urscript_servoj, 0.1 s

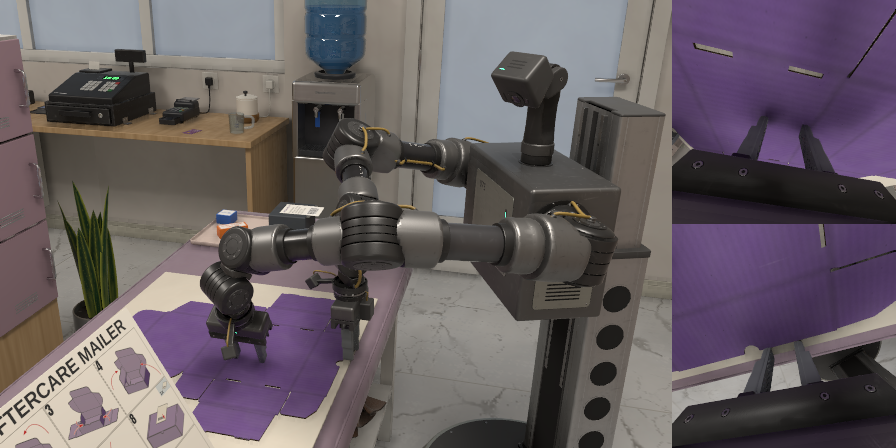R joints 107 -16 -109 84 -67 20 37, 438 104 19, -3 1 -100, -42 -91 1, 29. L joints 101 9 -126 56 -49 50 37, 642 104 23, -16 -40 -90, 92 -38 1, 45. Torso joints 495. Base. Camera 630 1265 736, -13 -93 -36, -99 13 1
servoj([1.8616, -0.2854, -1.9076, 1.4746, -1.1613, 0.3524, 0.6479]) # right
rq_move(187) # right
servoj([1.7690, 0.1617, -2.1978, 0.9729, -0.8638, 0.8736, 0.6515]) # left
rq_move(152) # left
set_torso([0.495])
set_base([0.000, 0.000, 0.0000])

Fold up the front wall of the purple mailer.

servoj([1.8518, -0.2000, -1.8813, 1.5865, -1.1007, 0.2161, 0.7011]) # right
rq_move(185) # right
servoj([1.7479, 0.1533, -2.2074, 0.9586, -0.8571, 0.8657, 0.6482]) # left
rq_move(151) # left
set_torso([0.493])
set_base([0.000, 0.000, -0.0006])
